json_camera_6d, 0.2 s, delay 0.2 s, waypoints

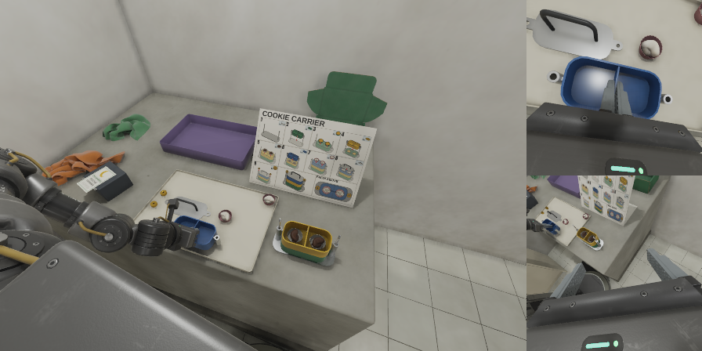R 447 99 297, -31 2 95, 90 -31 30, 110. L -231 184 743, 19 17 97, 94 24 -23, 2. Base. Camera 710, 0 -69 -73
{"right": {"position": [0.447, 0.099, 0.297], "rotation": [-0.303, -0.950, -0.075, 0.903, -0.311, 0.296], "gripper": 0.110}, "left": {"position": [-0.231, 0.184, 0.743], "rotation": [0.269, -0.957, 0.112, 0.944, 0.239, -0.227], "gripper": 0.002}, "base": [0.000, 0.000, 0.000]}

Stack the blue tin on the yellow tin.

{"right": {"position": [0.447, 0.098, 0.296], "rotation": [-0.302, -0.950, -0.076, 0.903, -0.311, 0.296], "gripper": 0.110}, "left": {"position": [-0.191, 0.129, 0.699], "rotation": [0.275, -0.955, 0.110, 0.941, 0.244, -0.233], "gripper": 0.001}, "base": [0.000, 0.000, 0.000]}
